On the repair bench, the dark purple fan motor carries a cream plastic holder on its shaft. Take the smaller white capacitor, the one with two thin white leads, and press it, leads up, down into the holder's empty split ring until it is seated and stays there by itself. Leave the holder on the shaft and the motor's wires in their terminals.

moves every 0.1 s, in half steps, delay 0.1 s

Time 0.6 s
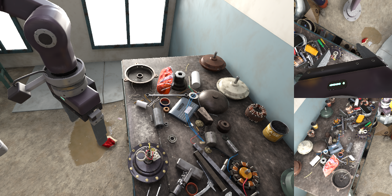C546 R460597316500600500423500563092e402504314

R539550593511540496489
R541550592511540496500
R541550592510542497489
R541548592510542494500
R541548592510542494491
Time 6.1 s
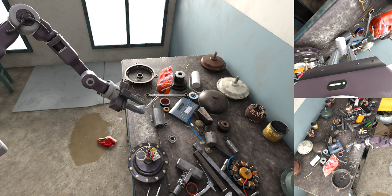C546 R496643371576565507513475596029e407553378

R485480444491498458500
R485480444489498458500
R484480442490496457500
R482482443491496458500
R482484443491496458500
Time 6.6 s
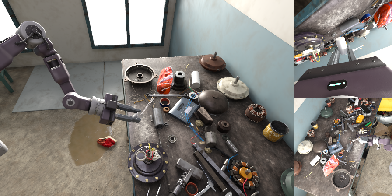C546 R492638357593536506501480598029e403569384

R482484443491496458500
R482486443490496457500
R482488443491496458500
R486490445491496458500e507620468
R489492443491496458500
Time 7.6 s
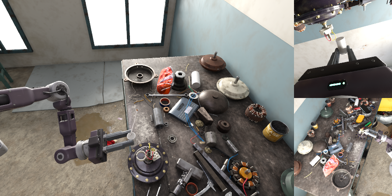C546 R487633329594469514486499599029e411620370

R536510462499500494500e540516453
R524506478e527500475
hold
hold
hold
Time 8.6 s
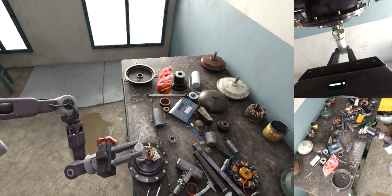C546 R494636321591462514485502599029e419625359

R498512501e508500493
R498508501499500503500e503498498
R497504499499498505500
R498504501499500510500
R500506500500500512500
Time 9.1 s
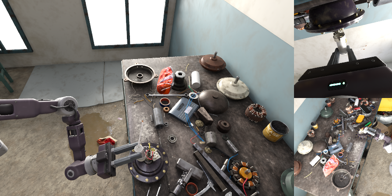C546 R494638321592464515485502599029e420624358

R500510500501500509500
R500514500
R500518500499500505500
R500520500
hold
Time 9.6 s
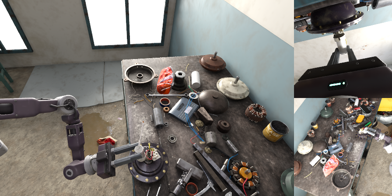C546 R494639321593468515485502599029e420624359

hold
hold
R500516500
R502524499e504506491
R502530499e509506488
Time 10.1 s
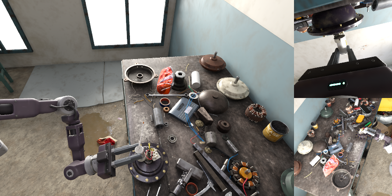C546 R494641322593467515485502599029e420624359

R503534498e511504487
R503532498e511504487
R502530499e511502487
R502522499
hold
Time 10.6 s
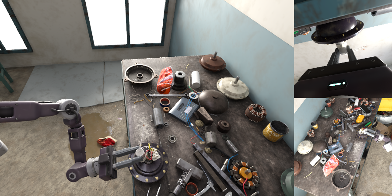C546 R495645321593467515485502599029e423625355

hold
R503508501500500512500
R504500500500500519500
R507494500500500523500
R507492500499500522500
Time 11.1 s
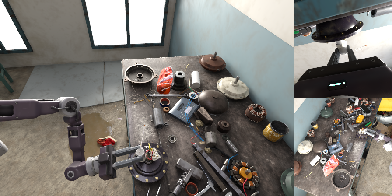C546 R495645321595474515485501599029e423623356

R504492500501500513500
R502494499500500504500
hold
hold
R500500500500500500500
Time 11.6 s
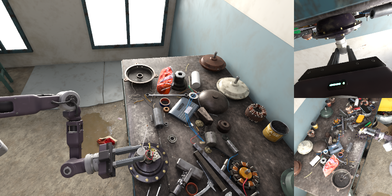C546 R496644321597483515484500599029e424618359

hold
hold
hold
R500500500500500500522
hold
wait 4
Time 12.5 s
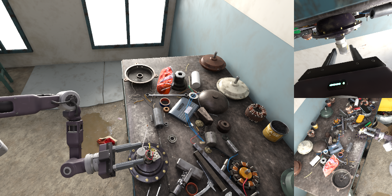C546 R496644321597483515484500599051e424618360

hold
R482498497501500497500
R462492495501500497512
R441476491
R428458489500500500520
R434448491e476502522
R449448493e473506521
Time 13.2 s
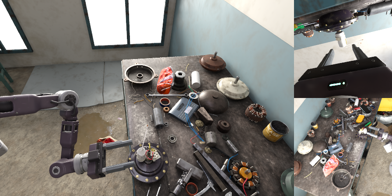C546 R486640320597483515485500599071e422618361

R470462497
hold
R497494499
hold
hold
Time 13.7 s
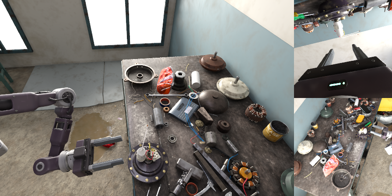C546 R479633319597483515484500599071e418619364

hold
hold
hold
hold
hold
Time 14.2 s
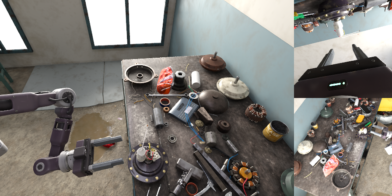C546 R479632319597482515484500599071e418619364

hold
hold
hold
hold
hold
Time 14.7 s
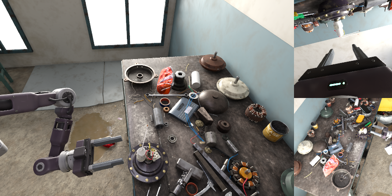C546 R479633319597482515484500599071e418619364

done
